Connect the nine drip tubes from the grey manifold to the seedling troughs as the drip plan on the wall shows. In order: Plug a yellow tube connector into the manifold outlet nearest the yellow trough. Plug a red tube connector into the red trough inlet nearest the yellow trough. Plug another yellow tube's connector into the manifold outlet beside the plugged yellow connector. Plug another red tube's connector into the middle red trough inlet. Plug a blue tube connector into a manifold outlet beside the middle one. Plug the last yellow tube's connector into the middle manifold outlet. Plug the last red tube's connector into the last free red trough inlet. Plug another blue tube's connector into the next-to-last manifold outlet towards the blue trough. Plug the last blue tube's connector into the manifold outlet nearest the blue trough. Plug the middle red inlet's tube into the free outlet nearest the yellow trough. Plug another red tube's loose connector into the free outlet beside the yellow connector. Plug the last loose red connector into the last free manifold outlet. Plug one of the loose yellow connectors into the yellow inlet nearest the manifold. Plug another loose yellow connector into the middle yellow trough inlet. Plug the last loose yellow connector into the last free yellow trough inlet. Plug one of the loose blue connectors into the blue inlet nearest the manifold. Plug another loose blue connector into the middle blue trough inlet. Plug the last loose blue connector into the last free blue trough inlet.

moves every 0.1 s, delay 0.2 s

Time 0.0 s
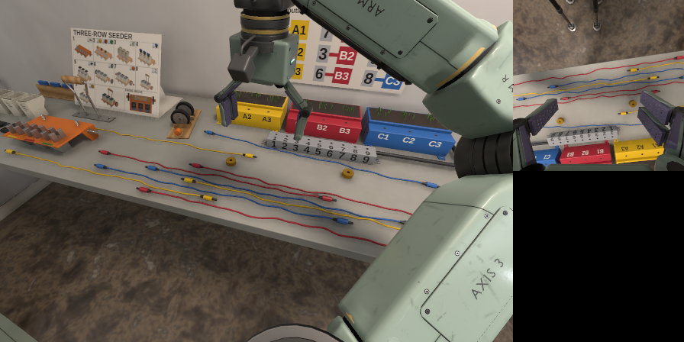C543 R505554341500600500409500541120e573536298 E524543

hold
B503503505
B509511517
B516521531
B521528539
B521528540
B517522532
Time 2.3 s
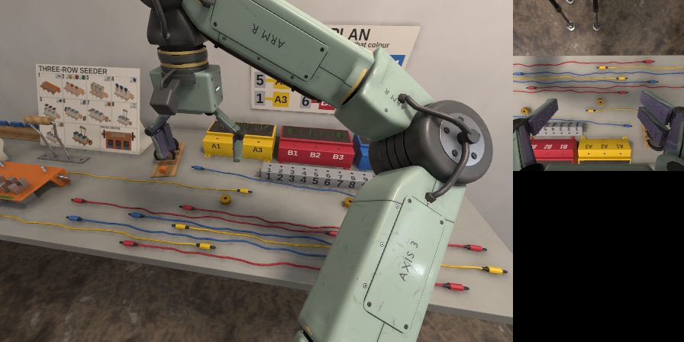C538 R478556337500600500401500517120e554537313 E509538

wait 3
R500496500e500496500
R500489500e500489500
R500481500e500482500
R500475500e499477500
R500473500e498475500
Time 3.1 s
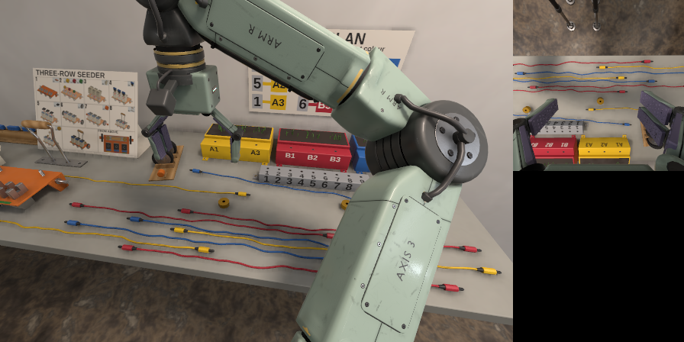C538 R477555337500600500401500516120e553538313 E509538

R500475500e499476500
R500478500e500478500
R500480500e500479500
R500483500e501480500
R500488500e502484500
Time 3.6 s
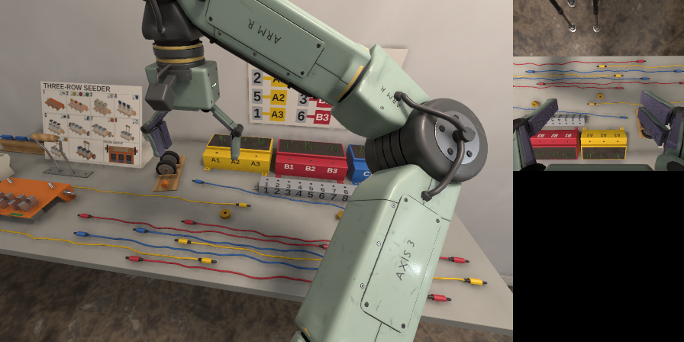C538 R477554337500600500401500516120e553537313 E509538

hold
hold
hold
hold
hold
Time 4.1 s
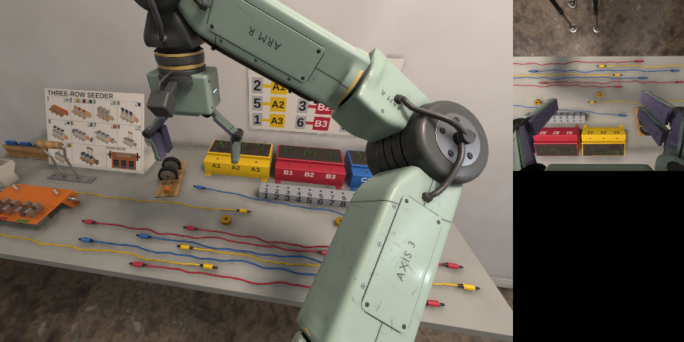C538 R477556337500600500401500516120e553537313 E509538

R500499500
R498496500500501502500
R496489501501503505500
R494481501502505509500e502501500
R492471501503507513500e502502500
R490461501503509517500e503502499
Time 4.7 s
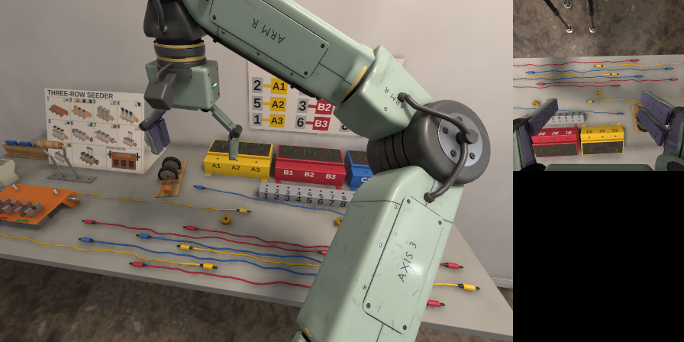C538 R476554337497600501402497518120e553537313 E509538

R491452500503510521500e503502499
R493443498502511525500e505503498
R499433495500512529500e506504498
R506424492498513532500e506504498
R514419488496512535500e507505498
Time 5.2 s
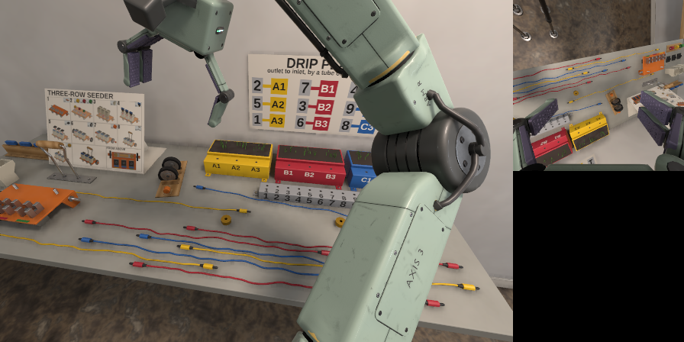C538 R472531337464593509413463533120e555538312 E509538

R525412484493510538500e508506497
R538411480491507539500e508506497
R551414476488505540500e509508497
R564417473486502541500e510510497
R578422471485498542500e510510497
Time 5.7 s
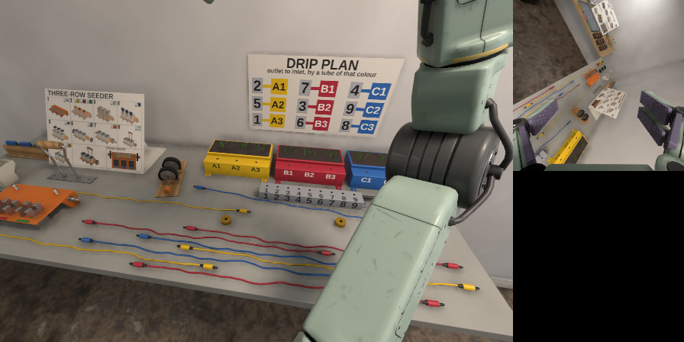C538 R485483328414548514466423554120e559540311 E509538

R587432471484493540500e510511497
R593445472484490538500e510511498
R597456473485487535500e507511499
R599468475486485533500e507511499
R595480479487483530500e507513500
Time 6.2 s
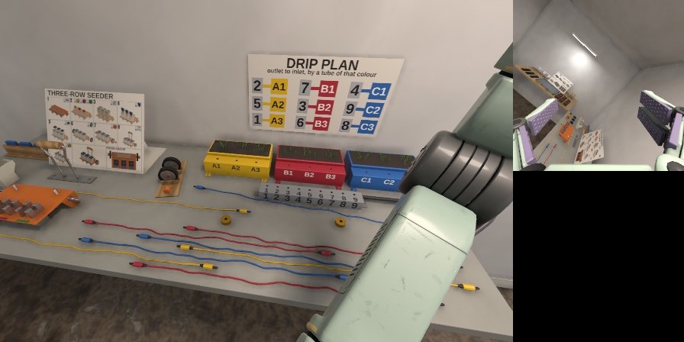C538 R530446313402481501513436576120e564544308 E509538

R589490483489483526500e506511500
R582496486492483523500e505509500
R570501489494484519500e504509500
R557505493495486515500e503508501
R545506495496489512500e503506501
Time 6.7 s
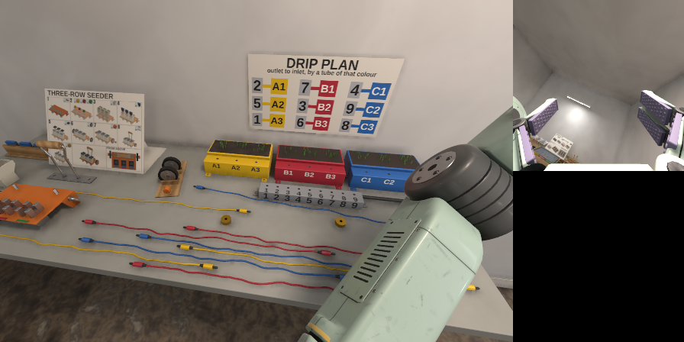C538 R577439303425436483513460591120e568549307 E509538

R531505497498492508500e500504501
R517503498499495505500
R506500500
R501500500
hold
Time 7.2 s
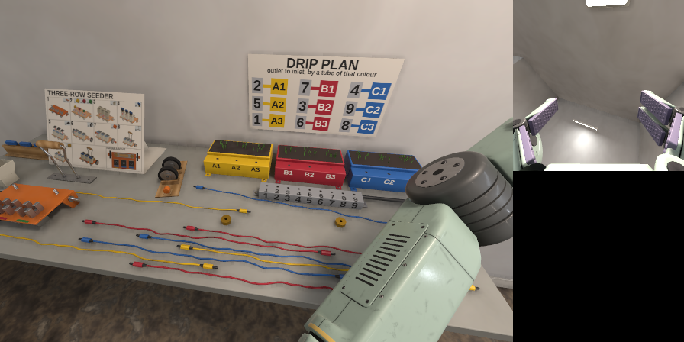C538 R595441301439424476504467594120e569551307 E509538

hold
hold
R500499500500499500500
R500498500500497501500
R500497500500495502500
R500497500500493503500
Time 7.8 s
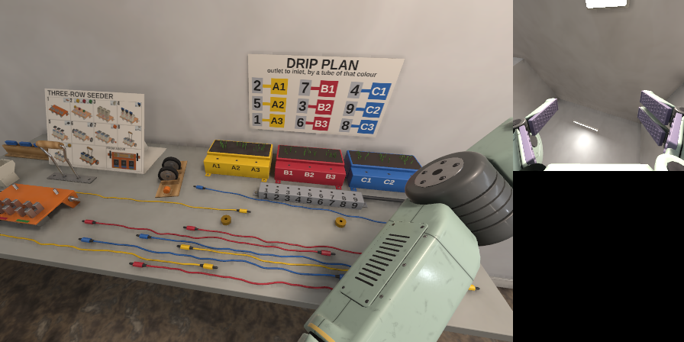C538 R596441301440424475503467594120e569551307 E509538

R500496500500491504500
R500495501500488505500e483501517
R502494500500486507500e479500520
R504495500500483507500e477503520
R506497501500480508500e474503522
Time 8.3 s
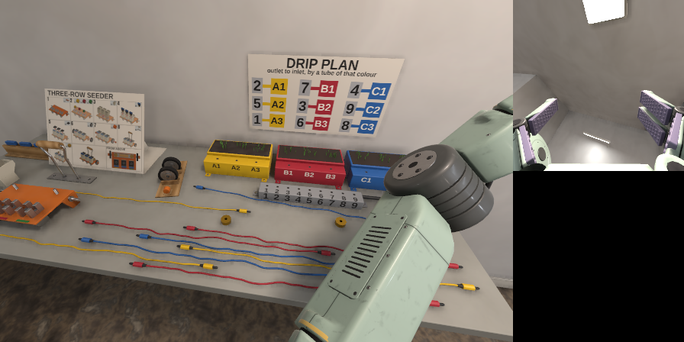C538 R596439301450420466490467594120e564552312 E509538

R509500503501477509500e469503524
R511503505501475510500e465503525
R515507507502472510500e461503524
R517512510502470510500e457503523
R519517514503468511500e454504521
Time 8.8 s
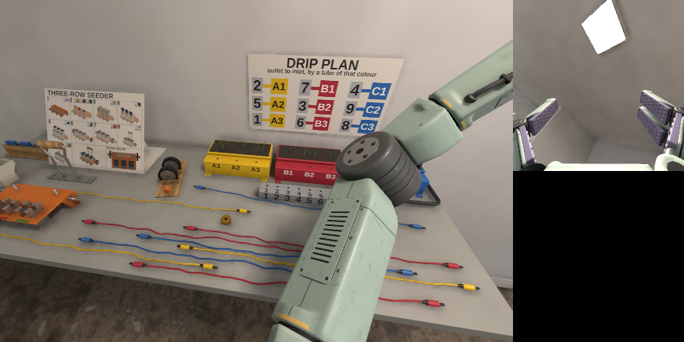C538 R600439303481415451459462583120e550554324 E509538

R522523520504466512500e450504519
R522530526505465512500e446503516
R520537531506464512500e443502513
R519545539507462514500e441504510
R515551545508463515500e439504505
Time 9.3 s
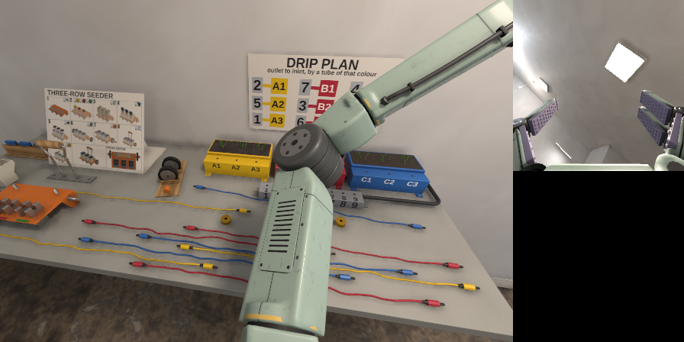C538 R611451313531420449428446543120e525555335 E509538

R509558550509463516500e439503501
R502563554510463516500e438503496
R494566556510464517500e439502491
R486571558510465519500e441501487
R477574557510467520500e443501483
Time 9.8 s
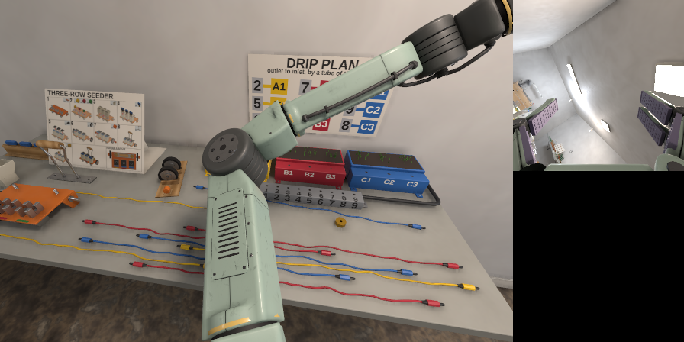C538 R616481339578441477437424482120e493559337 E509538

R469575555510469521500e445501479
R462575551509471522500
R456573546508473522500
R450573541507475522500e454498470
R448567533506478522500e460499470
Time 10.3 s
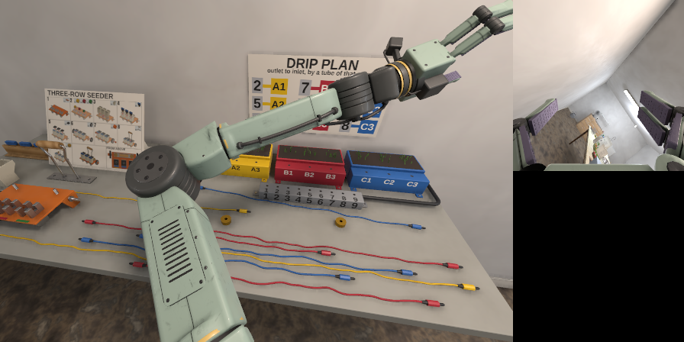C538 R600522368594475523492417444120e463562328 E509538

R447564527505480522500e463499469
R446561521504482521500e468498469
R448555515502485519500e473498471
R452548510501487517500e477498473
R455543506501488516500e479498474
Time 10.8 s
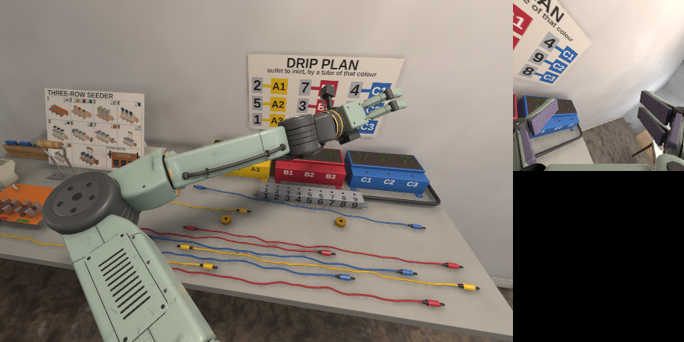C538 R571557384582506556544431443120e441564312 E509538

R461536502500490514500e484499478
R467530500500492512500e486498480
R473524499500494510500e489497483
R479518499499496508500e492497487
R486512499499497505500
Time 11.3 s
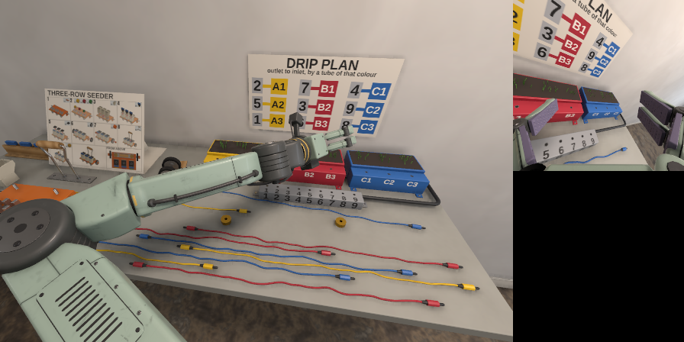C538 R549577386566524571570447452120e430565299 E509538

R493507500500498503500
R498503500
hold
hold
hold
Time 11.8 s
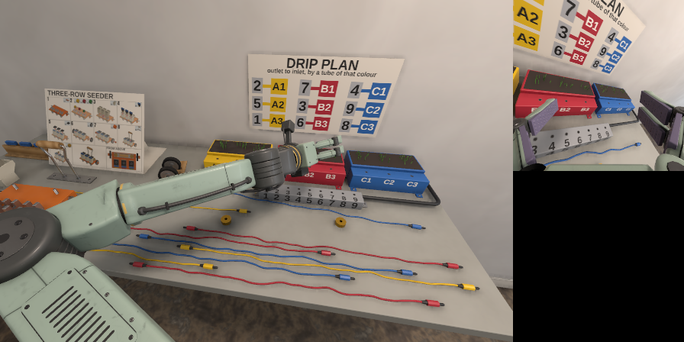C538 R544582385562529573575452455120e428565295 E509538

R499499500500499501460
R493495499502494504460
R486490498503487507460
R477491497501477509460
R470495497496468510460
R467498496486465510460e526458519
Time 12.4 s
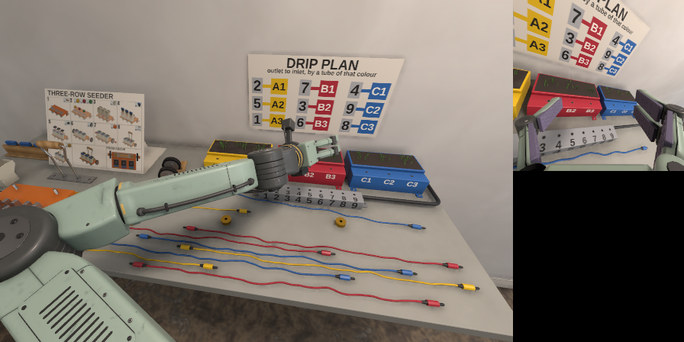C538 R541580385553530579582457462106e428564295 E509538

R467501495476467508460e530468525
R469504493470469505460e528488530
R470507492467471501460e527492527
R473509492466473496461
R473509491467473491500
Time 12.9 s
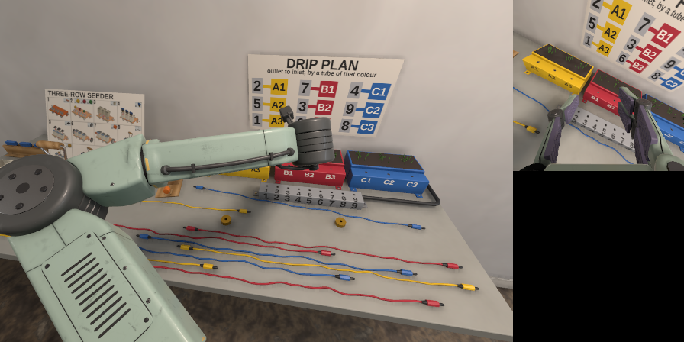C538 R526579383502555583593469518065e440550305 E509538

R473512491468474487500e509498508
R474513493471474484500e502504504
R473515493474473481500e494514501
R473520493478473480500e485522495
R470529493485472483500e478516484
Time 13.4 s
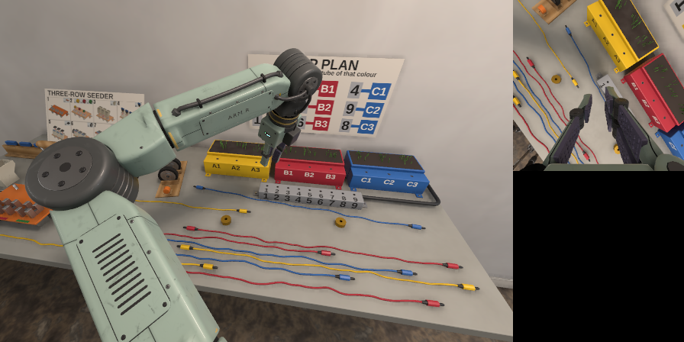C538 R509585378486595527563488577022e446549311 E509538

R468538493490471488500e475514478
R474544494495477494500e479517482
R481547496498485499500e484521488
R490540498499495501500e492518496
R495530499499501501500e496514499
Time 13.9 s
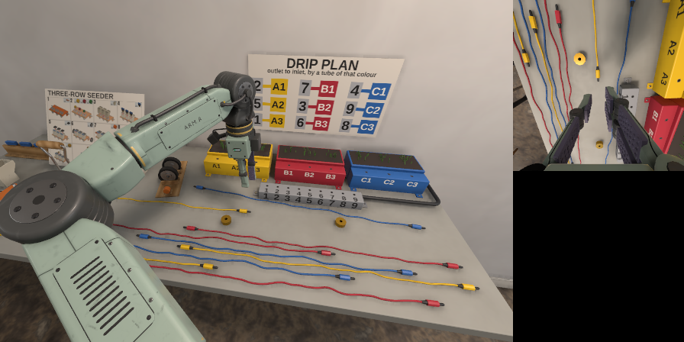C538 R494602375508600500516499599022e436559304 E509538

R498515500
hold
hold
hold
hold
R494515504501502500500
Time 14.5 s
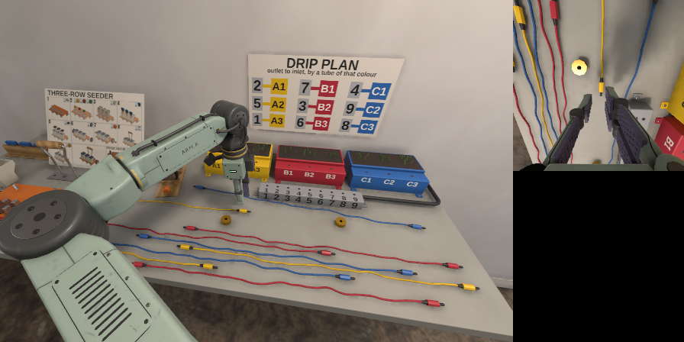C538 R491615374507600498512501599022e433565303 E509538

R489530507501503500500
R492533505e496516498
R498527501e497511498
R501520499
R501516500
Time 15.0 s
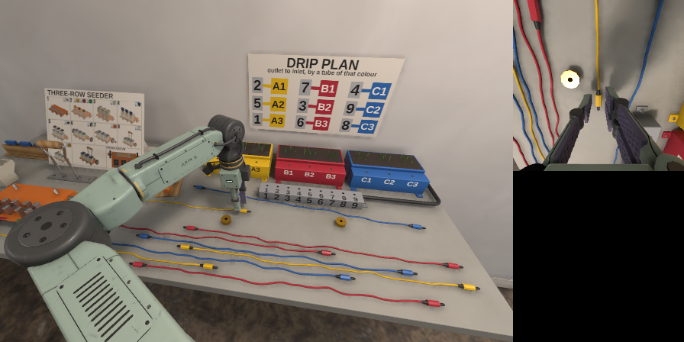C538 R488625376507600499515500599022e432570303 E509538

R501510500
hold
hold
R500502500499501499478
hold
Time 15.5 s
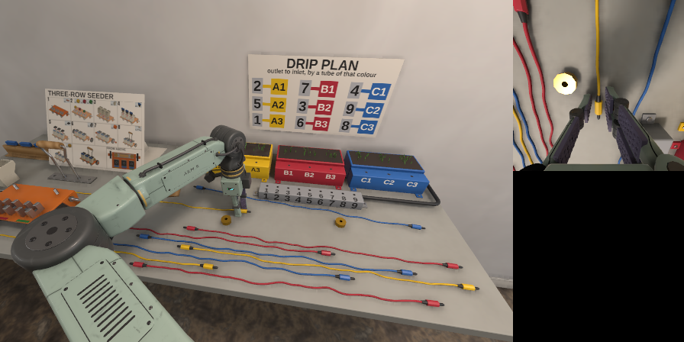C538 R489632376507600500515499599022e432574303 E509538

hold
hold
hold
hold
hold
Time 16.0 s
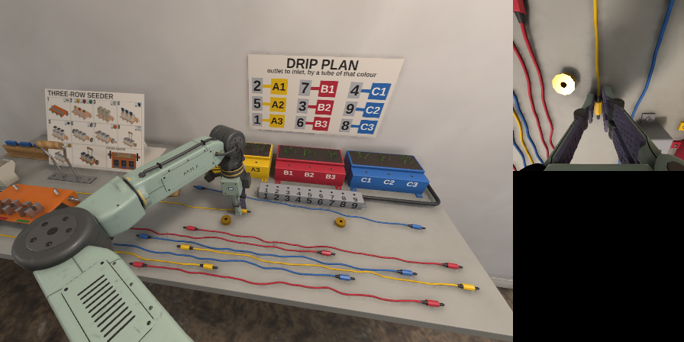C538 R488632376507600499516499599012e432574303 E509538

hold
R500498499
R500479499
R499461500e502479499
R499469500
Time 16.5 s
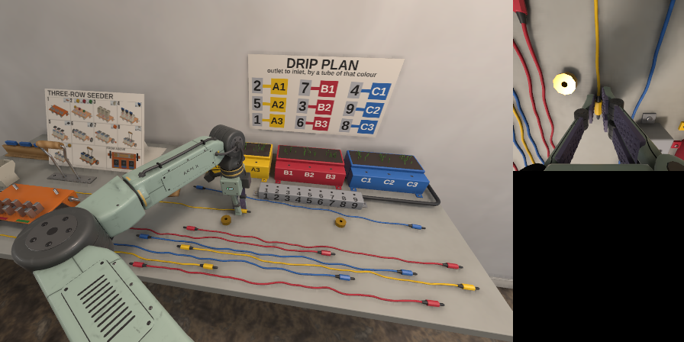C538 R488631376507600499516500599011e432574303 E509538

R500489500
R500500500500500500500
R500500500
hold
R501499501
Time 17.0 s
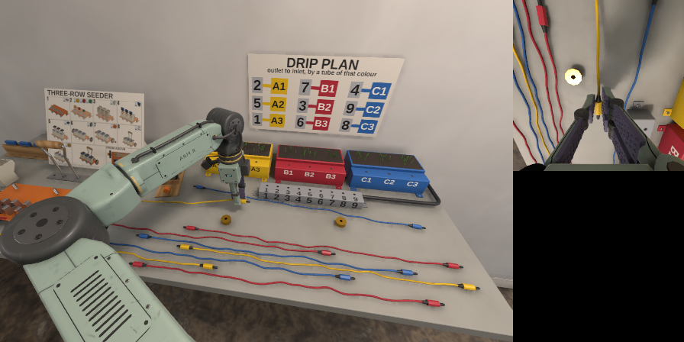C538 R488621376507600499515500599011e433568302 E509538

R502492507500501501500
R503484514501502504500
R503483522503506514500
R502486527506511526500e534467528
R502488529510516532500e536465525
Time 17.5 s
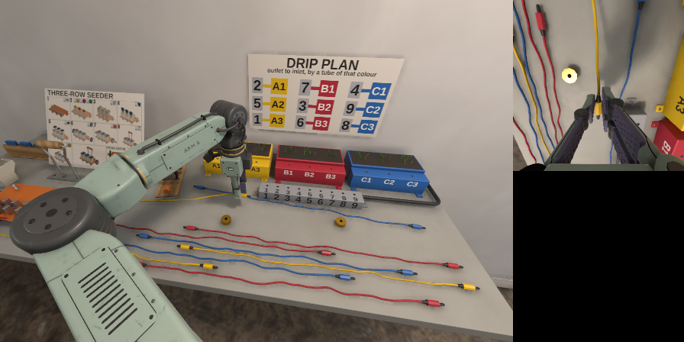C538 R489617379505600499517500599011e435566305 E509538

R501487530513521534500e533469519
R501489528515524533500e526474512
R501490525517525531500e517481505
R502491522520525528500e504495501
R504491520522527526500e493507498
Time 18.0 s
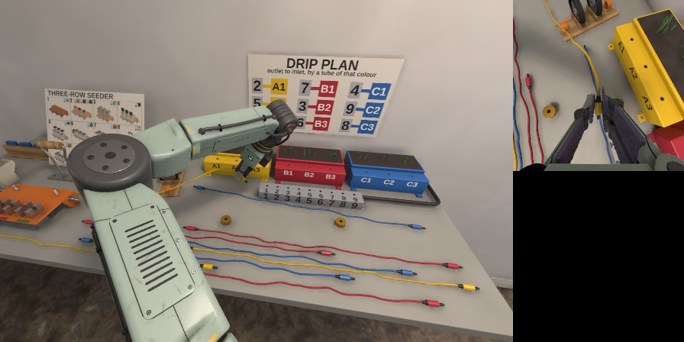C538 R490611394456587524547500588011e452551317 E509538

R506492517524528523500e484511492
R508493511524529518500e475517485
R513494504520534512500e464513472
R518496496515539506500e460504459
R523500484512541502500e457505449
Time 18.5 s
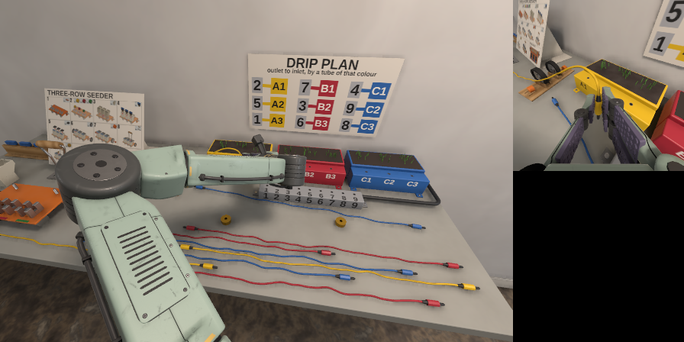C538 R493605404455539580587499550011e447553314 E509538

R528506475511541501500e456518446
R530513472512536500500
R527519476512528498500
R520521491509515498500
R511519505506504498500
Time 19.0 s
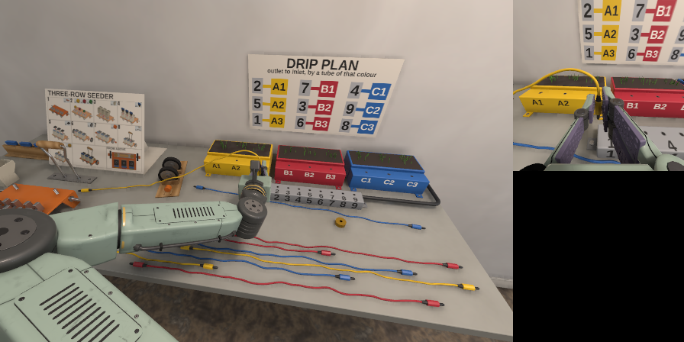C538 R505607395512519597599499488011e427562291 E509538

R505512507
hold
R500501500
hold
hold
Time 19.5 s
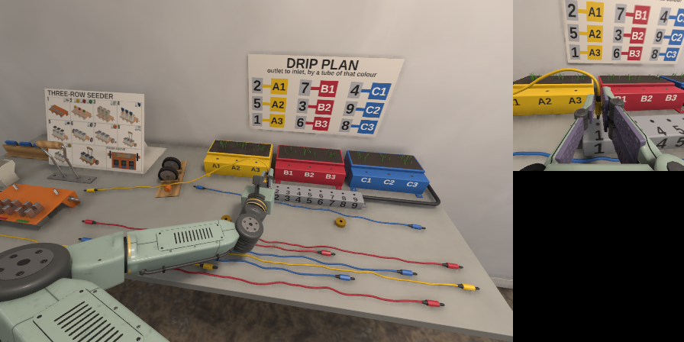C538 R511614394524509597597498476011e424578290 E509538

hold
hold
hold
hold
R499503500502500500500
R499507500503499500500
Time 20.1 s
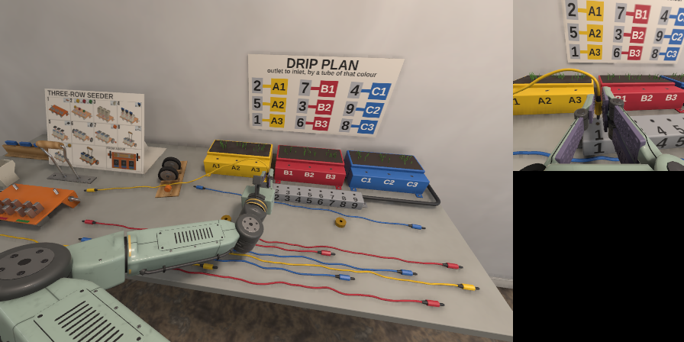C538 R511615394524509597597498476011e424579290 E509538

R500510500
R501509500
R500509500
R499508500499500501500
R500506499
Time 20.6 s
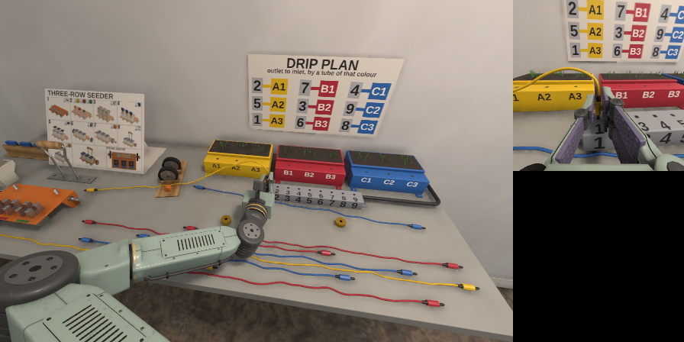C538 R511618394523506597597499477011e424584290 E509538

hold
hold
R499505500
R499506500
R499511500497500500500
R500518500496500501500
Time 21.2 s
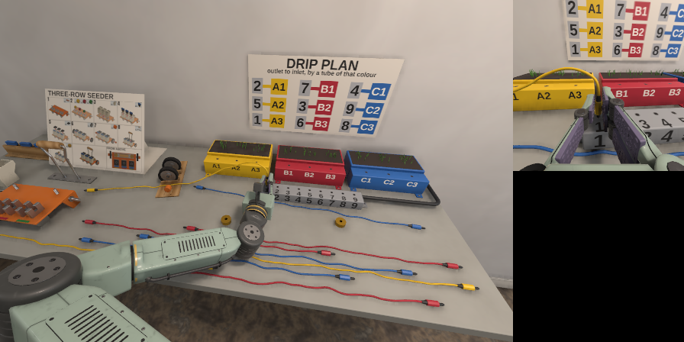C538 R511619395523506597597499477011e424585291 E509538

R500523500495500501500
R499528501494500501500
R499527501
R499523500
R500503502499500500500
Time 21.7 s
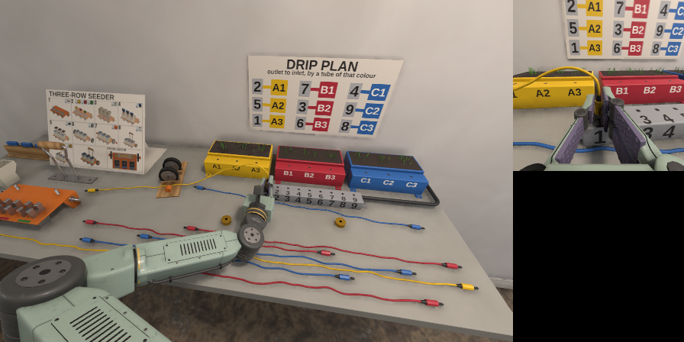C538 R511622395523505597597500476011e425588291 E509538

hold
hold
hold
hold
R500500502
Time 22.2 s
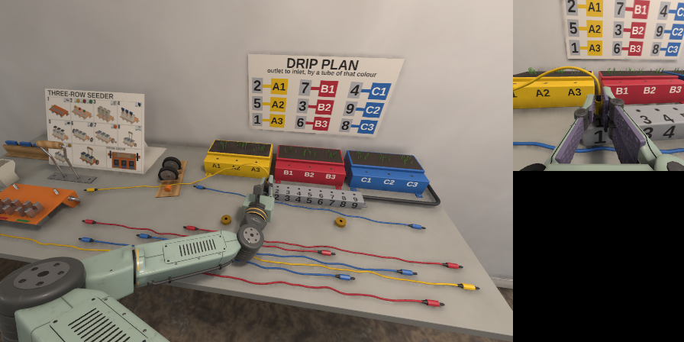C538 R511621395524505597597500476011e424588290 E509538

R499498502
R499497502499500501500
hold
hold
R499498501501499500511
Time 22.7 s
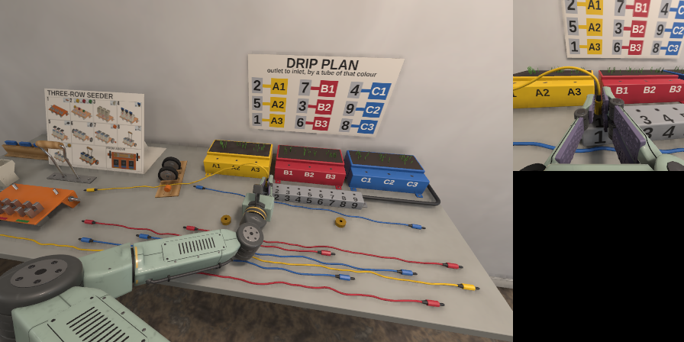C538 R511621395524506597597499476011e424586290 E509538

hold
hold
R500500501
R500500499
R498500492
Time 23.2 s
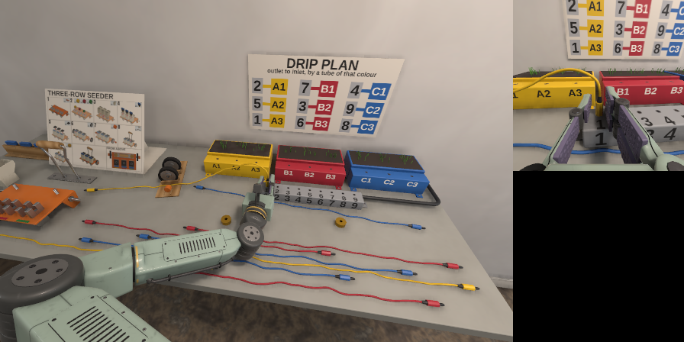C538 R511621395523506597597500477022e424587290 E509538

R496499484
R494497476
R493492472
R495483479
R497472490
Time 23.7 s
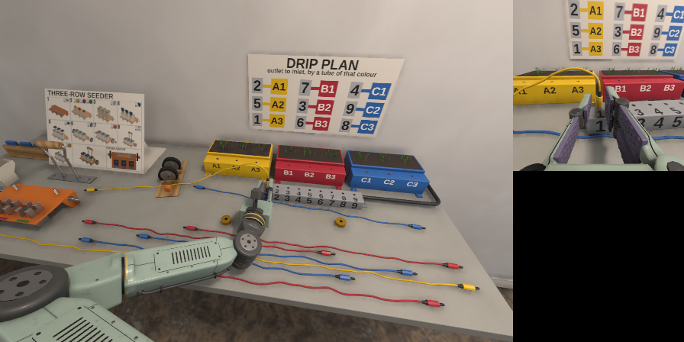C538 R509620387523506597597500477022e422586285 E509538

R499459499501500500500
R501450505502498500500
R511448514504496499500
R524451520505494499500
R541465515498494500500
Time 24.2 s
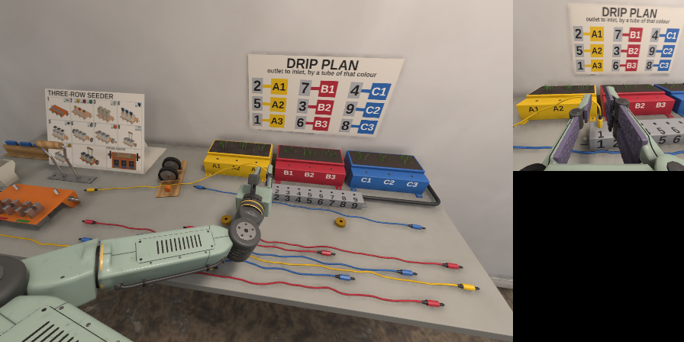C538 R508603384522505597598500478022e420572280 E509538

R554482503489494502500
R560494489482495503500
R561501480477497503500e547479547
R559506474475499503500e547489542
R557508471475499503500e549503543
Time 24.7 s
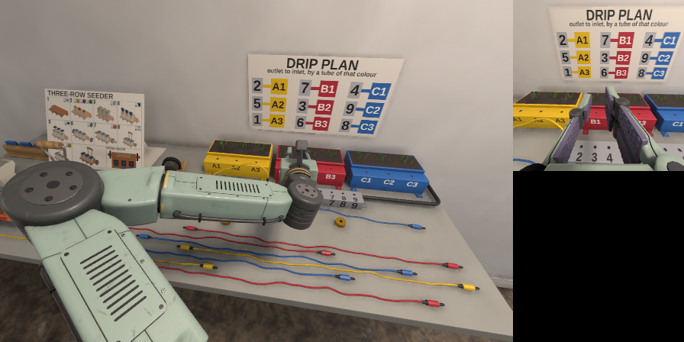C538 R534587386511521597599500488022e438554305 E509538

R558509468475498503500e557503542
R557511467474495502500
R555510467475487500500
R554510466476478499500e589487524
R554511464476471497500e593491516
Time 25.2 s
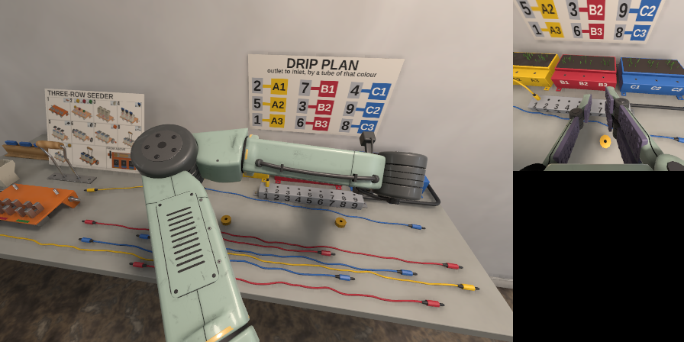C538 R562591372506559581600500493022e468552328 E509538

R553510463477467495500e586495506
R553512462477464492500e577500499
R551512465480463489500e562504495
R551513466482462486500e551511495
R550514468485462485500e538519497
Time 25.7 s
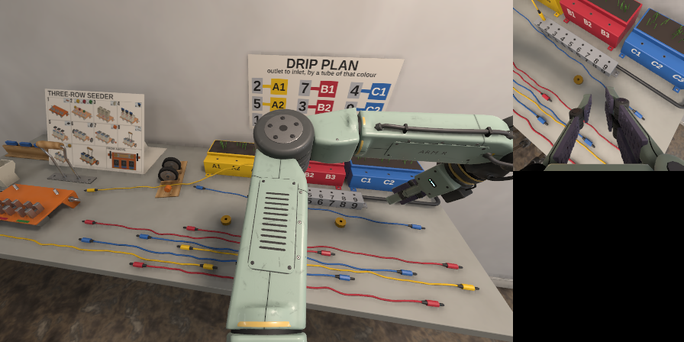C538 R593597351477590537586500551022e514549335 E509538

R549516469488462482500e527520499
R547519471490463481500e516520501
R544523475492467481500e508521503
R539527479495474483500
R527527486498486488500
